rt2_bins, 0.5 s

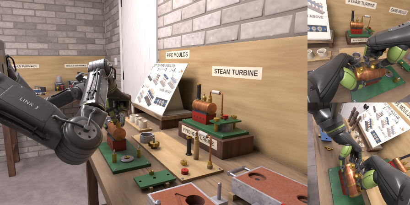R 458 17 975, 0 -1 -100, 72 70 -1, 3, tips 7 33 124, 19 58 125, 7 45 70, -10 41 62, -21 40 56. L 459 57 940, 1 -69 -72, -100 -1 0, 43, tips 15 -17 124, 21 -74 125, 4 -76 126, -13 -70 122, -27 -71 109. Camera 252 -819 1196, 40 90 -18, 91 -41 -1

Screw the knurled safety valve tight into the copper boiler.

0 128 128 128 128 128 128 223 128 117 130 126 140 130 128 128 128 128 128 128 128 128 128 128 128 128 128 128 128 179 128 128 128 128 128 128 128 128 128 128 128 128 128 128 128
